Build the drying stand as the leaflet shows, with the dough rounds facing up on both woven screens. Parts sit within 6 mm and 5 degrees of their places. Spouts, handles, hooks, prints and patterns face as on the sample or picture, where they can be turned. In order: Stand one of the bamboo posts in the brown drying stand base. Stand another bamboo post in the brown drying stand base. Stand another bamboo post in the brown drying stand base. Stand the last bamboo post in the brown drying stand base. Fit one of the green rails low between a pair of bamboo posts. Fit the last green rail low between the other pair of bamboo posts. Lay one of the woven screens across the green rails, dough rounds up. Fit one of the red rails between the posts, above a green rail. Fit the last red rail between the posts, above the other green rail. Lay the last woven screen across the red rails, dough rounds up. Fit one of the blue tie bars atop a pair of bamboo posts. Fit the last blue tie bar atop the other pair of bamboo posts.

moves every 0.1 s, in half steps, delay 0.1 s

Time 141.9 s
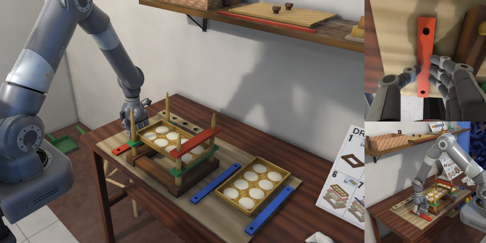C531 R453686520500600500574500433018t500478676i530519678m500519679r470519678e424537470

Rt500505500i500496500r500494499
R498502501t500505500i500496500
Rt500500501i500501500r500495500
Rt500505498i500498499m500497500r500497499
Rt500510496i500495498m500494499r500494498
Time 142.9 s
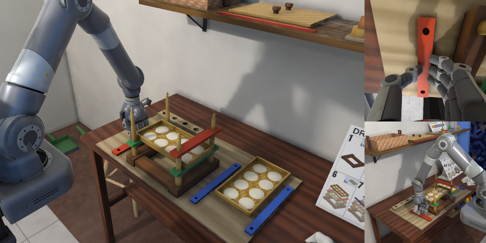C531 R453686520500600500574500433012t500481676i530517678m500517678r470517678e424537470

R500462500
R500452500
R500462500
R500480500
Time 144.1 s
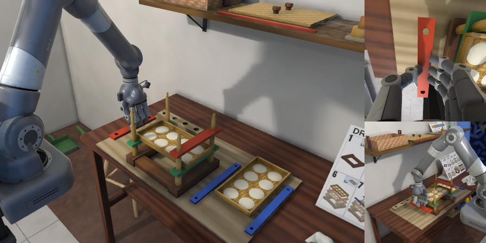C531 R453662519500600500574500433012t500481676i530517678m500517678r470517678e418526459

R509400489
R517402487498502501500
R523404485
R533410483
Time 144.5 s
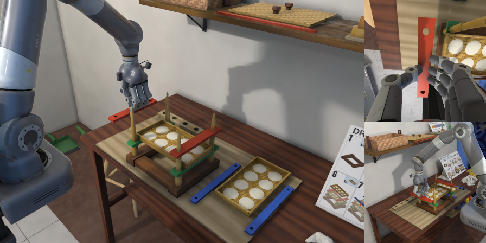C531 R456640517500600500573500432012t500481676i530517678m500517678r470517678e412519447

R541418476500502500500
R553434467
R560450461498502501500
R553468467
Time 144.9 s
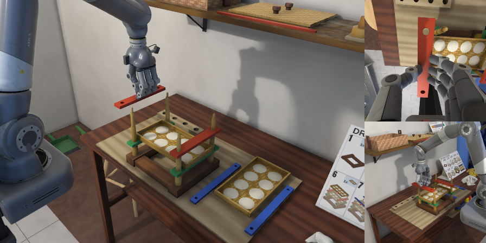C531 R466623510500600501573500431012t500481676i530517678m500517678r470517678e411515438

R543482474
R526502482
R511520493
R504532499
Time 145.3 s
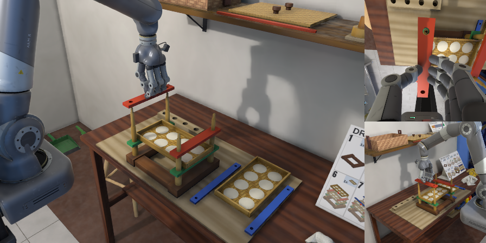C531 R474621505500600500572500431012t500481676i530517678m500517678r470517678e413515436

R502532499
R499522498
R500512500
hold
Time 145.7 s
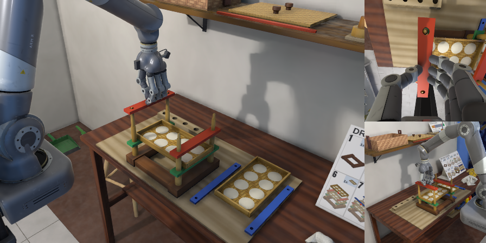C531 R474627505500600500572500431012t500481676i530517678m500517678r470517678e414516438

hold
hold
R498500501
R496502501
R498504501
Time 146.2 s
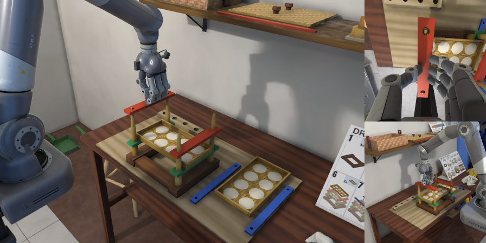C531 R474628505500600500572500431012t500481676i530517678m500517678r470517678e414516439

R500506500
R500510500
R500512500
R499508498
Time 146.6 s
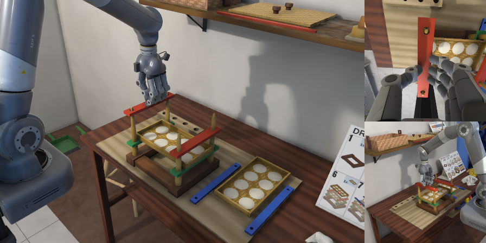C531 R474630505500600500572500431012t500481676i530517678m500517678r470517678e414516439

hold
hold
hold
R500522500
R500546500
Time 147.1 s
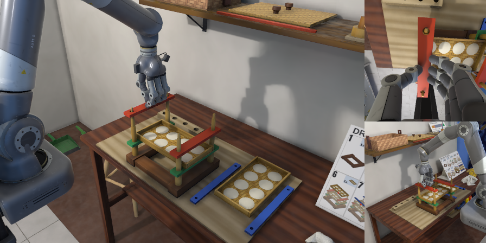C531 R474630505500600500572500431012t500481676i530517678m500517678r470517678e415517440

R501552502
R500544500502500499500
R499532498
R500522500
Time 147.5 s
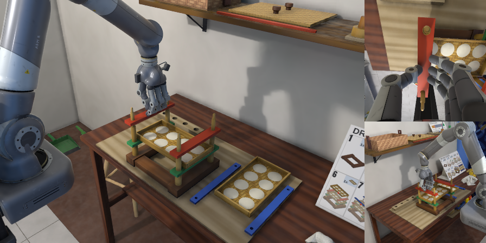C531 R474641505500600500572500431012t500481676i530517678m500517678r470517678e417519443

hold
R500502500
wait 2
Rt500513494i500493497m500495498r500492497
Rt500506497i500498499m500499499r500497499
Rt500497499i500503499m500503500r500503499
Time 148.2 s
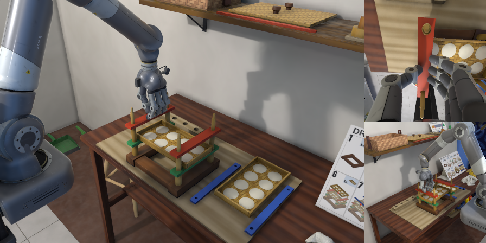C531 R474643505500600500572500431012t500481676i530517678m500517677r470517678e418519445

Rt500494500i500505500m500505501r500505500
Ri500505500m500505501r500506500
Rt500495501m500503501r500504501
Rm500501500
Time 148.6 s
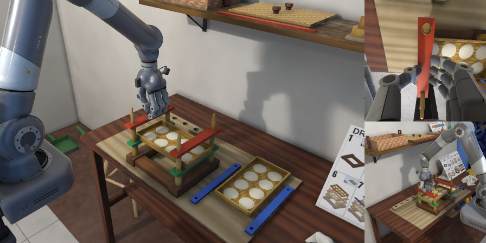C531 R474644505500600500572500431020t500478675i530521678m500521678r470521678e418519445

hold
Rr500499500
Rr500499500
hold
R501488498
R507468494
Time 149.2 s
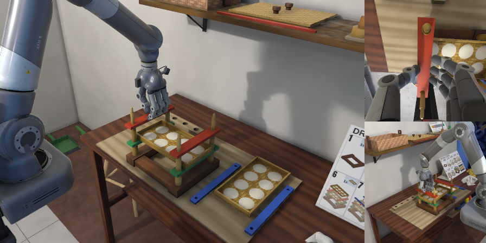C531 R474643505500600500572500431023t500476676i530523678m500522678r470522678e418519445

R519456485t500492500i500508500m500509500r500509500
R536458472t500483500i500516500m500517500r500517500
R555458458t500476500i500521501m500521501r500524500
R568458446498502501500t500472500i500524501m500524501r500527500
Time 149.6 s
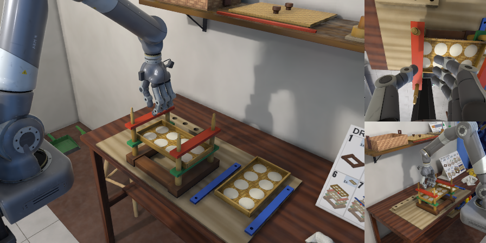C531 R479634501501600501572500431042t500466676i530532678m500532678r470532678e417517440

R576460442t500471500i500528500m500527500r500527500
R579466441t500469499i500530499m500530499r500528499
R583474438t500470499i500531499m500529499r500529499
R585482438t500470499i500529499m500529499r500529499
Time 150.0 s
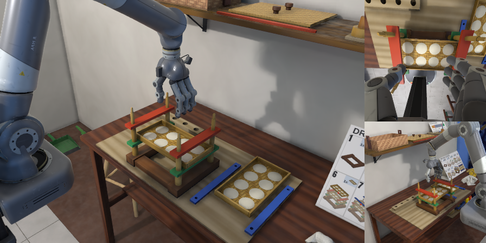C531 R496626488500600500572500431107t500434677i530565679m500564679r470565679e420517437

R587492439498500499500t500479500i500517500m500517500r500517500
R590500440
R590508440i500504500m500505500r500504500e554520500
R588512441t500497500
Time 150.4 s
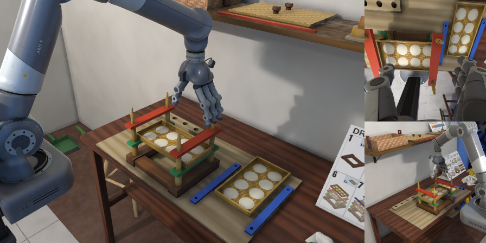C531 R516625474501600499572499431152t500409676i530587678m500586679r470587678e429520437

R588518441
R586522443
R587530447
R587540454t500501500
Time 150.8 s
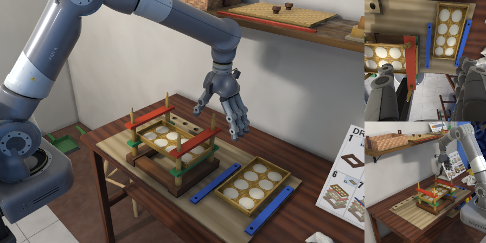C531 R535629461500600499572499431152t500406676i530590678m500591678r470591678e443527437

R581552463
R576566475
R569578486
R561588496
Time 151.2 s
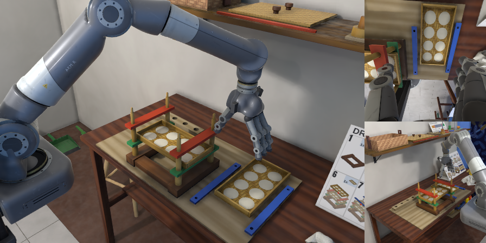C531 R553642453500600499572499431152t500408676i530590678m500591678r470591678e459539437

R552592507
R545596513
R543596515
R542592516
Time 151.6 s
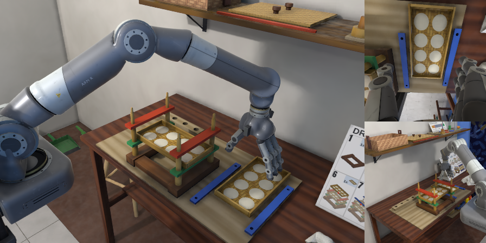C531 R565662454500600499572499431152t500408676i530590678m500591678r470591678e472556439

R532580512
R519562507
R505540505
R501520504
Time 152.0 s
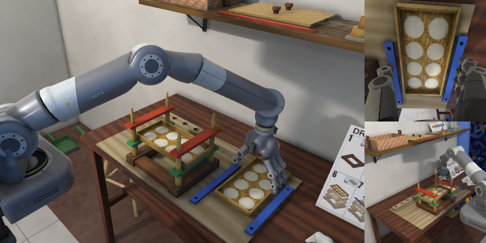C531 R571678455500600499572499431152t500408676i530590678m500590678r470591678e480571440

R501508502
hold
R498500501
hold
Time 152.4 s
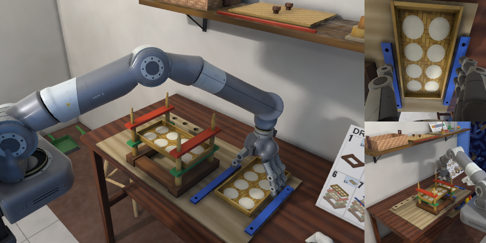C531 R571680455501600499572499431152t500408676i530590678m500590678r470591678e481572441

hold
R500512500
R500522500
R500526500
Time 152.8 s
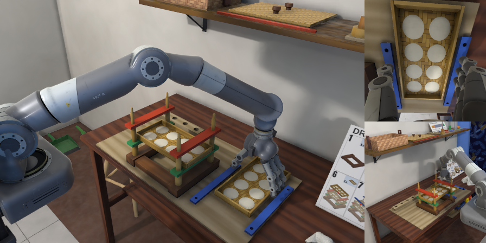C531 R571682455501600499572499431152t500408676i530590678m500590678r470591678e481573441

R502522499t500504500i500496500m500496500r500496500
R502514499t500503501i500498501m500498501r500498501
R502506499t500502500i500497500m500498500r500497500
R500504500t500502501i500499500r500499500
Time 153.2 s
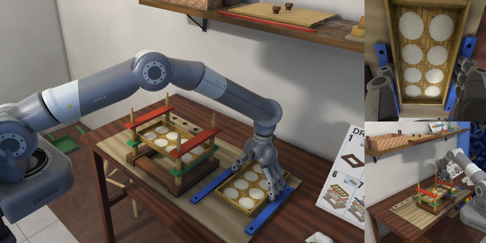C531 R571686455501600499572499431152t500410677i530588679m500588679r470588678e482576441

R498504501t500507503i500496501m500497501r500496501
R493504506t500512504i500495502m500495502r500495502
R489502511m500495502r500495502
R487504512m500496501
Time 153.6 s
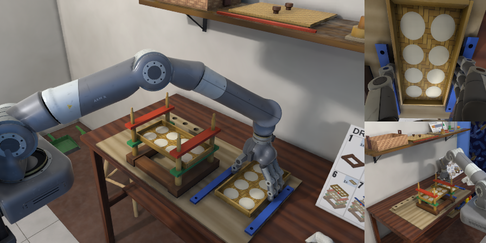C531 R570686456501600500572499431148t500414678i530585679m500585680r470585679e482576441

R489504511i500495501m500496501r500496501
R497506505r500495501
R505506496
R507508494m500496501
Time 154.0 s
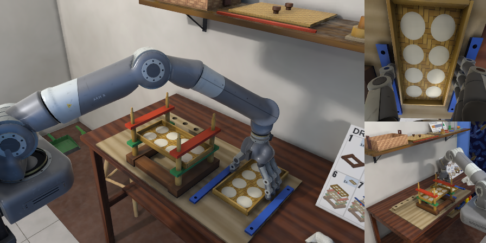C531 R569686457500600500572500431147t500415678i530585679m500585680r470585679e481575442

R505510495t500509502
Rr500497501
R501510498
Rt500511503i500496501
Rr500497501
hold
Rt500512503
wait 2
R501500498i500495501m500496500r500496501
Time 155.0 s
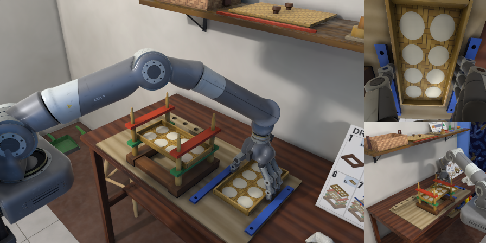C531 R570687457501600500572500431147t500413677i530584679m500584680r470584679e481575441

R501488498
R501466498
R500448500t500511503r500495501
R500454500i500494502
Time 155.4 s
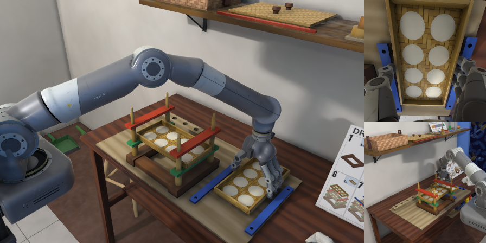C531 R570682457501600499572499431146t500415677i530584679m500584679r470584679e481573441

R500476500m500495502
hold
hold
hold
R496470499500508500500
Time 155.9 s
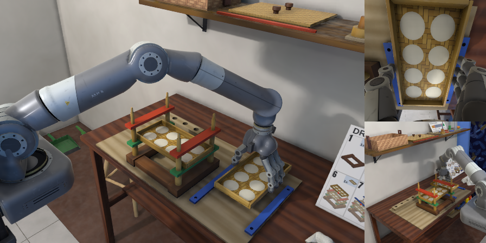C531 R570678457501600499572499431146t500415677i530584679m500584679r470584679e479570441

R491438498500516500500
R487412499500522500500
R485402500500528500500
R485396500500532500500
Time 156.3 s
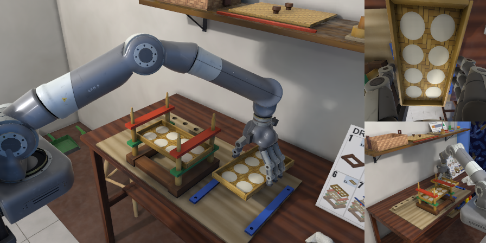C531 R568667457501600499564499423146t500415677i530584679m500584679r470584679e476563442

R483394498501534502500
R482396501501532502500
R480402503500532500500
R472410505498534501500
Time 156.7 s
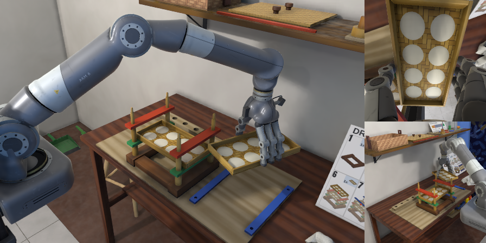C531 R565644457501600499543499410146t500415677i530584679m500584679r470584679e469552442

R467416507499534502500
R460426513501534502500
R452438515500534500500
R443448520498534501500e451456503
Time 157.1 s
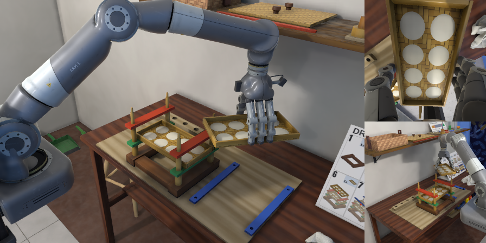C531 R558626458501600499517499401146t500415677i530584679m500584679r470584679e460543444

R438456523499534502500e449460503
R435466526501534502500
R427476530500534500500
R420486532500534500500
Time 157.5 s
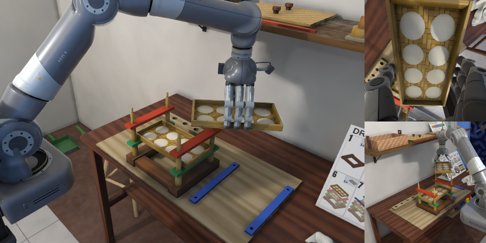C531 R544616463500600499490499401146t500415677i530584679m500584679r470584679e448533445

R416492533499534502500
R412500536499534502500
R409506539500534500500
R405506540500534500500
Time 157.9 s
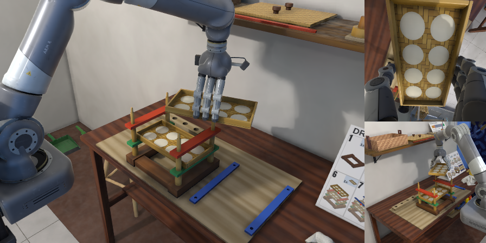C531 R526615471500600499463499407146t500415677i530584679m500584679r470584679e433525446

R407506540499534502500
R411506539499532502500
R418508535500530500500
R435508526500522500500
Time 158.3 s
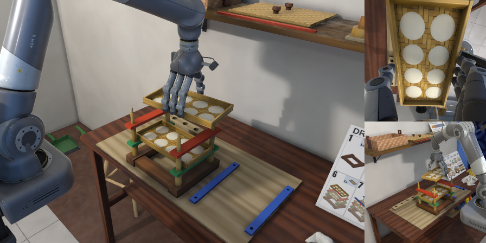C531 R505617480500600499440499420146t500415677i530584679m500584679r470584679e419519443

R457512518499514502500
R478528512
R489546507
R495562504
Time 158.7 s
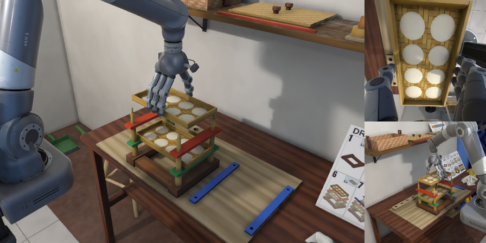C531 R495621485499600498431498428146t500415677i530584679m500584679r470584679e414517442

R498572501
R500562500
R499546498
R499530498
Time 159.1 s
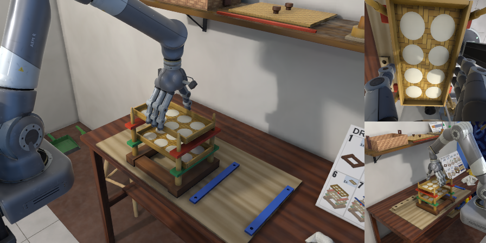C531 R494636485499600498431498427146t500415677i530584679m500584679r470584679e417520448

R500518500
R501506502
hold
R499498498
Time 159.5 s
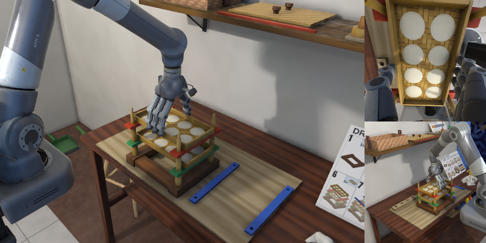C531 R494641486499600498431498427146t500415677i530584679m500584679r470584679e418522450

hold
Rt500509502i500496501m500497501r500497501
Rt500503501i500499500m500499500r500499500
Rt500499500i500501500m500501500r500501500
Rt500498500i500502500m500502500r500502500
Rt500497501i500502501m500503501r500503501
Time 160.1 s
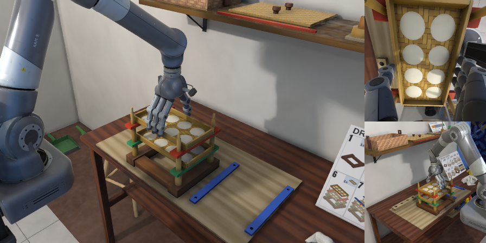C531 R494641485499600498431498427147t500414677i530585678m500585679r470585679e418522450

Rt500497500i500503500r500503500
Rt500497500m500501500
R500496500t500498499i500502499m500501499r500502499
R504476499t500498499m500502499
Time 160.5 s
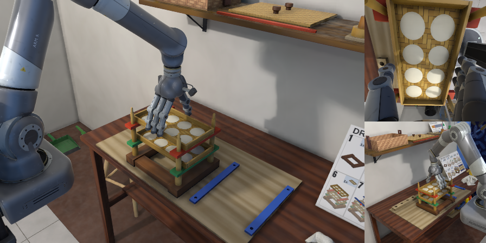C531 R494641485499600498431498427152t500410677i530588679m500588679r470588679e418521450

R512456499499500498500t500498499i500502500
R533444499496500495500r500501500
R555444496494500493500i500501500
R576448492491500490500
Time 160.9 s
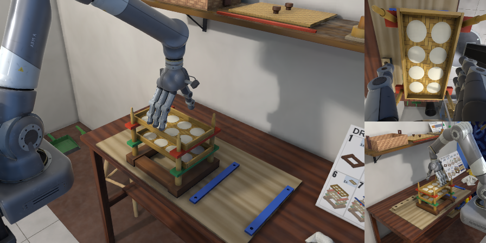C531 R498632485501600497431499427152t500408676i530591678m500590678r470590678e417520448

R589454486488498487500t500504500i500496500m500496500r500496500
R595470483488498485500t500512500i500488500m500488500r500488500
R598488480488498485500
R599508475487498483500t500510499i500490499m500490499r500489499
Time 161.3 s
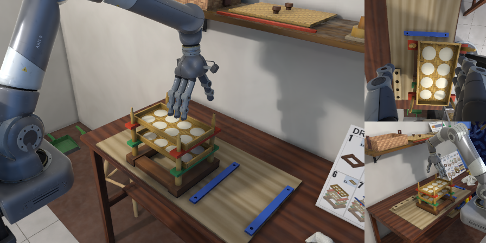C531 R517623482510599489432499427149t500412677i530586679m500585679r470585679e423525453

R598524471485498481500t500508499i500490499m500490499r500489499
R594536472485498481500t500507500i500489500m500489500r500489500
R592544471487498481500t500506500i500488500m500489500r500488500e543542528
R590550472487496481500t500507500i500488500m500488500r500487500
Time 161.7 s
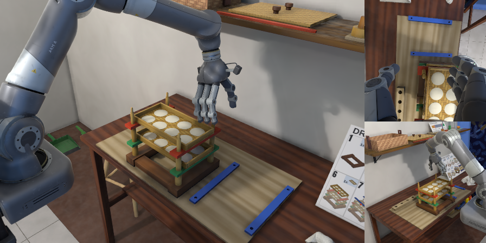C531 R539627476522595478433498426124t500424676i530571678m500571678r470571678e433534462

R586554475487496481500t500507500i500488500m500489500r500488500
R577562485488498480500t500508499i500488500m500488500r500488500
R568572498489498484500t500509499i500488500m500488500r500488500
R551580513492498488500t500509500i500488500m500488500r500488500
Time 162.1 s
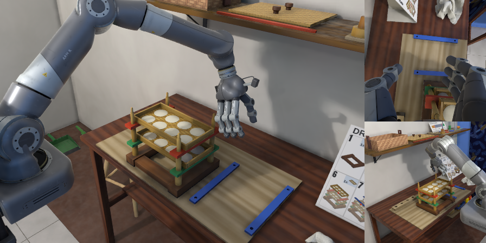C531 R558639470534589469434499425103t500431676i530557678m500558678r470556678e443546468

R535590530495498489500t500510500i500488500m500488500r500488500
R514592544t500511500i500488500m500488500r500488500
R502592553t500511500i500490500m500489500r500495500
R498588552t500511500i500495500m500495500r500495500
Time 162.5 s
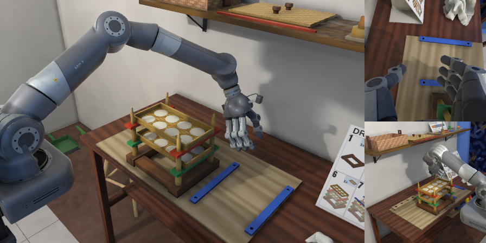C531 R566657475540585465435500424079t500441676i530543678m500544678r470542678e450562476

R495580549t500512500i500496500m500496500r500497500
R494564533t500512500i500498500
R498548515t500501500i500499500m500499500r500499500
R499526504500500500500t500503500i500497500m500497500r500497500
